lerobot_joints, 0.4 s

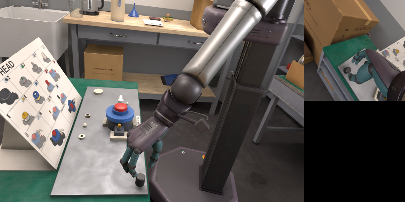R joints -96 86 -29 76 13 -4 44, 251 562 74, 0 1 -100, 73 68 0, 40, tips 15 20 124, 24 74 125, 6 75 125, -10 40 66, -21 39 60. Torso joints 882. Camera 199 975 512, 11 -87 -49, -97 -19 12
{"j1.pos": -96.0, "j2.pos": 86.0, "j3.pos": -29.3, "j4.pos": 76.0, "j5.pos": 12.8, "j6.pos": -4.4, "j7.pos": 43.7, "grip.pos": 42, "thumb_x.pos": 14.8, "thumb_y.pos": 19.5, "thumb_z.pos": 124.1, "index_x.pos": 23.6, "index_y.pos": 74.1, "index_z.pos": 125.5, "middle_x.pos": 6.2, "middle_y.pos": 74.7, "middle_z.pos": 125.0, "ring_x.pos": -10.1, "ring_y.pos": 40.1, "ring_z.pos": 66.1, "little_x.pos": -21.5, "little_y.pos": 38.7, "little_z.pos": 59.8, "t1.pos": 881.5}

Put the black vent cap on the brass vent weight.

{"j1.pos": -95.5, "j2.pos": 88.6, "j3.pos": -29.2, "j4.pos": 73.9, "j5.pos": 13.1, "j6.pos": -5.0, "j7.pos": 43.8, "grip.pos": 41, "thumb_x.pos": 15.0, "thumb_y.pos": 19.6, "thumb_z.pos": 124.1, "index_x.pos": 23.6, "index_y.pos": 74.0, "index_z.pos": 125.4, "middle_x.pos": 6.2, "middle_y.pos": 74.8, "middle_z.pos": 125.0, "ring_x.pos": -10.2, "ring_y.pos": 40.8, "ring_z.pos": 65.3, "little_x.pos": -20.9, "little_y.pos": 38.8, "little_z.pos": 59.1, "t1.pos": 881.5}
